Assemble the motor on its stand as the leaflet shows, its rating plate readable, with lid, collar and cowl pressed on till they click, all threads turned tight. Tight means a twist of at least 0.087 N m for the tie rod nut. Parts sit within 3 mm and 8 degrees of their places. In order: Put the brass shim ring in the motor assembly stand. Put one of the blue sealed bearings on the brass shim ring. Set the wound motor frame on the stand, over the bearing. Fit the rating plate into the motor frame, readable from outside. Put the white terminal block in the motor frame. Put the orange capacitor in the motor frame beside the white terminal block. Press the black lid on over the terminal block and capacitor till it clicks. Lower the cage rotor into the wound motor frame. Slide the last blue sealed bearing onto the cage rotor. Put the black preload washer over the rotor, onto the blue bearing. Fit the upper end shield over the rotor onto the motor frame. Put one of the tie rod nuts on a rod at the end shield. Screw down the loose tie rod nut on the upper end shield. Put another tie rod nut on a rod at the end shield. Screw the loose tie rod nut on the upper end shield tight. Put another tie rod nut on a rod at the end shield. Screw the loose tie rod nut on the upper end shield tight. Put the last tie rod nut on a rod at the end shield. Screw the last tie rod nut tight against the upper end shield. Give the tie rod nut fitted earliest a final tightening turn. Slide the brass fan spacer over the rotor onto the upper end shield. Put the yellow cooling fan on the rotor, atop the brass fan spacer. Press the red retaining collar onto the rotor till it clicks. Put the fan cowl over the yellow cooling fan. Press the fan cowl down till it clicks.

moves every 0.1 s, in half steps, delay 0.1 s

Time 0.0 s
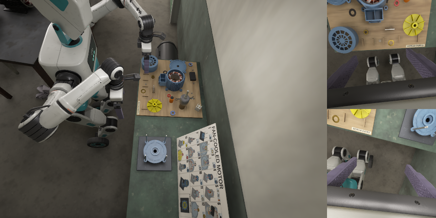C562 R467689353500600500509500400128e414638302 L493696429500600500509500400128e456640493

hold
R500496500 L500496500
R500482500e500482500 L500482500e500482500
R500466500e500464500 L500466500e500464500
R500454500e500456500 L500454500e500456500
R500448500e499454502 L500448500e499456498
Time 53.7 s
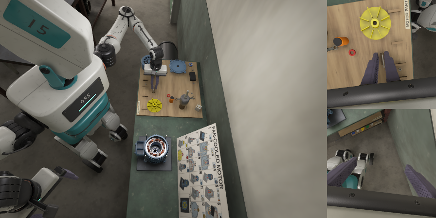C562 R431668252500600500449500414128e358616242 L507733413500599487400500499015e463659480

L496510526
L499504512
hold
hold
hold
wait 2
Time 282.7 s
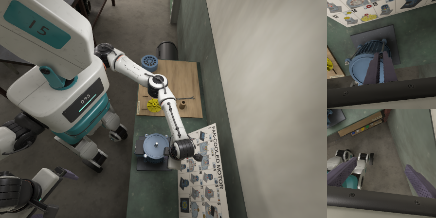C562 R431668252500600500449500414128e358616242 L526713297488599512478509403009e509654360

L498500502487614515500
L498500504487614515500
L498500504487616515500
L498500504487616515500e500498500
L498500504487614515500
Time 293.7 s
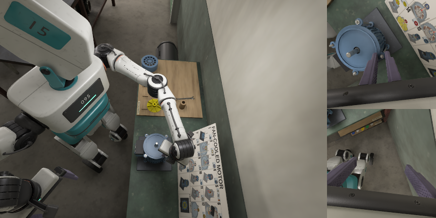C562 R430668252500600500449500414128e358616243 L525713297488599512590516460013e509653360

hold
hold
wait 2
L498500502498520504500
L498500502496544506500
L498500502491574509500
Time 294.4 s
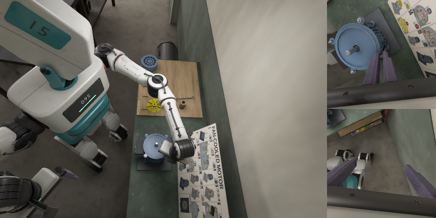C562 R431668252500600500449500414128e358616243 L526713297488599512590516459009e509653360

L498502502487600513500e502498498
L498502502487612515500
L498502502487616515500
L498502502487616515500
L496502502487616515500
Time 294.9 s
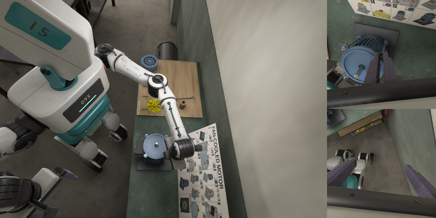C562 R431668252500600500449500414128e358616243 L526713297488599512521514403009e510654360

L496502504489616515500e498498498
L496500504489616515500
L498500504489614517500
L498500504487614517500
L498500504487616515500e500498500
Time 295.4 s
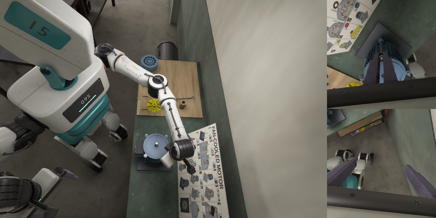C562 R431668252500600500449500414128e358616243 L526713297488599512423498437009e509654360

L498500504487616515500
L498502504487614515500
L498502504487614515500
L498502504487616515500
L498502504487616515500e502496502
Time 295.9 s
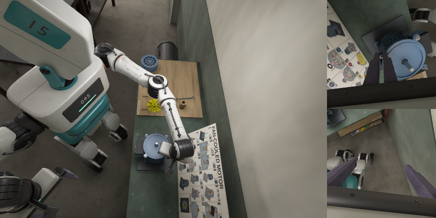C562 R431668252500600500449500414128e358616242 L525713297488599512406485529009e510655360

L498502504487616515500
L498502504489614515500
L498502504489614517500
L498502504487616517500
L498502504487616515500
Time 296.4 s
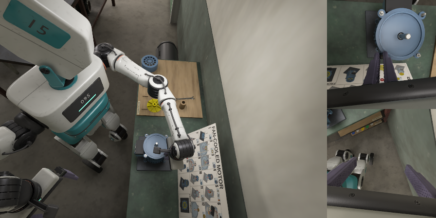C562 R431668252500600500449500414128e358616242 L525713297488599512496487599009e509655360

L498502504487610515510e500496498
L498502502491590511500
L498502502493564508500
L498500502498532506500
L500500502500506502500
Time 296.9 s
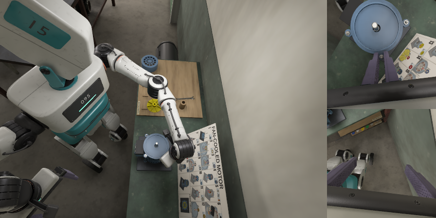C562 R431668252500600500449500414128e358616242 L525713297488599512572500569013e509655360

L500500500502486498500
L500500500504468496500
L500500500507438492500
L500500500511410489500
L502500500513398487500e500496502
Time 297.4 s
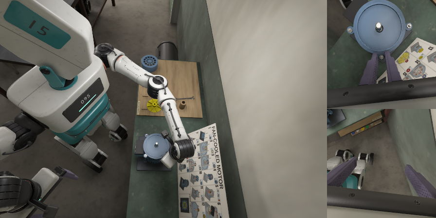C562 R430668252500600500449500414128e358616242 L525713297487598512558497581019e509655360

L500502500513396487500
L502502500513396487500
L502502500515396487500
L500502500515396487500e496496496
L500502500513396487500
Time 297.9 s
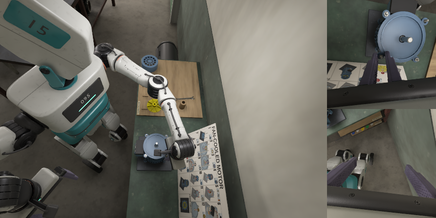C562 R430668252500600500449500414128e358616242 L525713297487598512464484592019e509655359

L502502502513396487500
L502502502515396487500
L500502502515394487500e500494502
L500502502513394487500
L500502502513396487500
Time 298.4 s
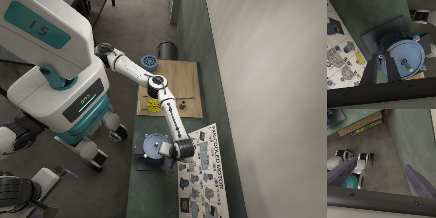C562 R430668252500600500449500414128e358616242 L525713297487598512402486516019e509654360

L500502498513396487500
L498502498513396487500
L498502498513396487500e498494498
L500500500513396487500
L502500500513396487500
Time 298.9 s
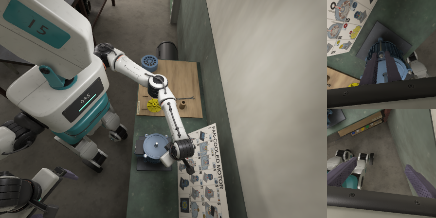C562 R430668252500600500449500414128e358616242 L525713297488598512427499432019e509654360

L500500500513396487500
L500502500513396487500
L500502500513396487500e500496500
L502502500513394487500
L502502502513394487500
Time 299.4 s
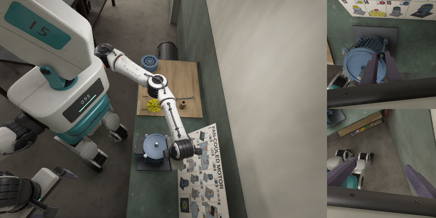C562 R430668252500600500449500414128e358616243 L525713297488598513528516405019e509654359

L502502502513400487481
L502502500511418489500
L500502500509440493500e498494498
L500502500504468496500
L500502502
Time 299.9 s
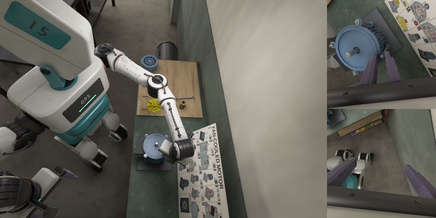C562 R430668252500600500449500414128e358616243 L525713297488598513590516459013e509653359

L498502502500500500500
hold
hold
hold
L498502502498520504500
L498502502495544508500
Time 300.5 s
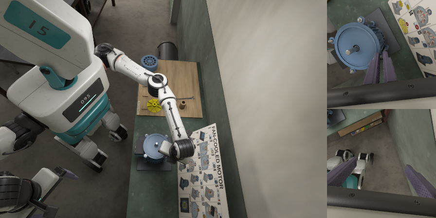C562 R430668252500600500449500414128e358616242 L526713297488599512592515464009e509653360

L498502502493574512500
L498502502489598513500
L498502502487608515500
L496502502487612517500e498496496
L496502502489612517500
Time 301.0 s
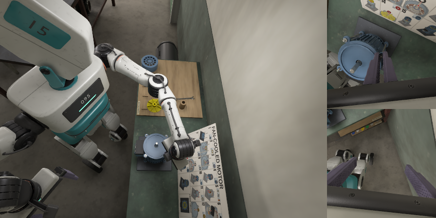C562 R431668252500600500449500414128e358616242 L526713297489599512543515411009e510654360

L496502502489612515500
L496502504489612515500
L496502504487612515500
L496502504487612515500
L498500504487612515500e500496498
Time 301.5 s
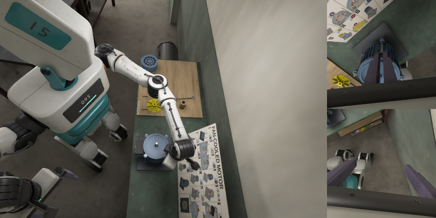C562 R431668252500600500449500414128e358616243 L526713297488599512450504413009e509654360

L498500504489612515500
L498500504487610515500
L498500504487612517500
L498502504489612517500
L498502504489612515500e498498498
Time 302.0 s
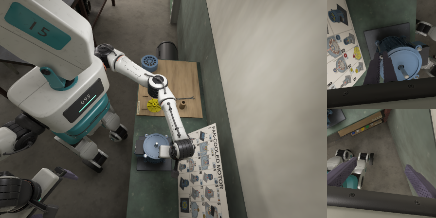C562 R431668252500600500449500414128e358616243 L525713297488599512402487512009e509655360

L498502504487612515500
L498502504487610517500
L500502504489608515500
L500502504489596513500
L500502504491578511500e500496498
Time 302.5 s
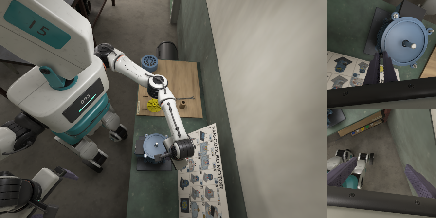C562 R431668252500600500449500414128e358616242 L525713297488599512454484588009e509655360

L500502504493562510500
L500502504496550506500
L500502504498540506500
L500502504498532504500
L500502504500518502500
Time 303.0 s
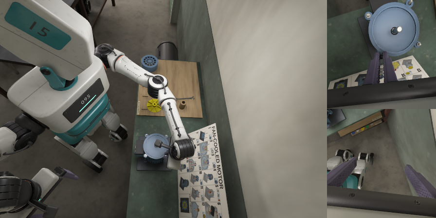C562 R430668252500600500449500414128e358616243 L525713297488599512519491598009e509655360

L500502504500508502500
hold
hold
L500500500500500500500
hold
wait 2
